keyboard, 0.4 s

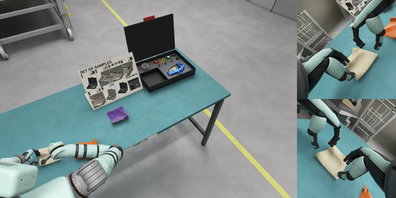R -552 1105 556, -19 98 -6, -54 -6 84, 34, tips 12 16 104, 18 62 105, 4 62 105. L -637 1104 526, 17 98 9, 11 7 -99, 33, tips 12 -17 105, 18 -62 105, 3 -62 105. Base. Camera 1180, 0 75 66, 100 0 0

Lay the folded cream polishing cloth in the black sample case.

R> d1 f18 s1 i2 q1 j1 x6 thumb 1 4 0 index 0 -3 0 middle 0 -2 0 L> d3 f18 s1 i2 q1 x6 thumb 1 -5 0 index 0 3 0 middle 0 2 0
